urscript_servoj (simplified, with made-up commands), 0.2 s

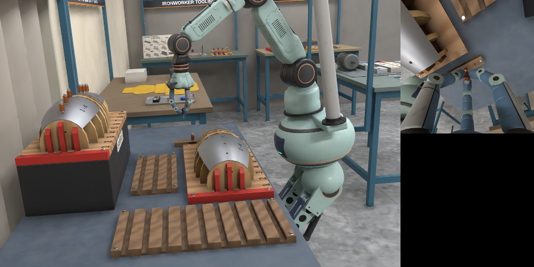R joints -16 18 98 -4 56 78, 460 127 158, 0 -1 -100, 49 -87 1, 9, tips 0 -13 146, 10 6 146, -11 6 146. Torso joints 262. Base. Camera 505 1695 517, -6 -96 -28, -100 8 -5
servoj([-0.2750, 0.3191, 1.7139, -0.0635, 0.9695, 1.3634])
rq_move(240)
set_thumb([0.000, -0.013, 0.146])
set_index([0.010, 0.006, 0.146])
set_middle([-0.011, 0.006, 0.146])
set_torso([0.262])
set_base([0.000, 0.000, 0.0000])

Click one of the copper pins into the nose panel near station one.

servoj([-0.4056, 0.3197, 1.6944, -0.0790, 1.0017, 1.4996])
rq_move(255)
set_thumb([0.000, -0.005, 0.142])
set_index([0.000, 0.000, 0.140])
set_middle([0.000, 0.000, 0.140])
